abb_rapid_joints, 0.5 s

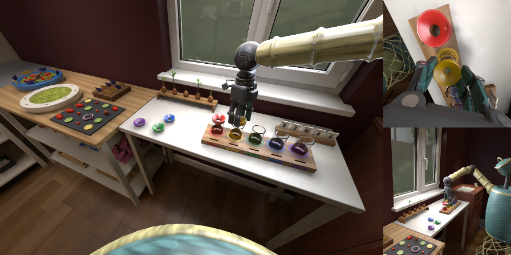R joints 131 30 59 110 -57 -79 15, 636 -63 926, -8 -9 -99, 77 -64 0, 55. Torso joints 442. Base. Camera 132 19 1297, 73 17 -67, 23 -97 0
MoveAbsJ [130.7,29.7,59.3,110.1,-56.8,-79.5,15.5], vmax, fine, tool0;
g_MoveTo 55.4;
Set_torso [441.8];
Set_base [0.0,0.0,0.0];

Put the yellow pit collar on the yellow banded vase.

MoveAbsJ [130.4,29.6,59.2,110.1,-56.7,-79.3,15.4], vmax, fine, tool0;
g_MoveTo 51.7;
